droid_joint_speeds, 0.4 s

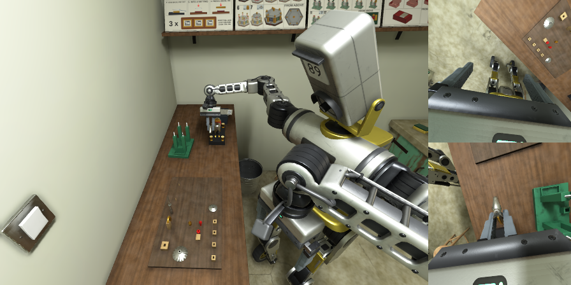R joints 90 122 -96 91 -69 84 -92, 181 -587 181, 18 30 -94, 85 -52 0, 16. L joints 119 40 -91 107 117 -100 69, 379 140 379, 0 0 -100, 0 -100 0, 110. Torso joints 477. Base. Camera 596 275 809, -36 -71 -61, -88 47 -3

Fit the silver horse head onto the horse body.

[0.00, -0.01, -0.02, -0.81, 0.04, 0.26, -0.75, 0.91, 0.01, 0.00, 0.00, -0.01, 0.01, -0.01, 0.00, 0.00, -0.006, 0.000, 0.000, 0.000]
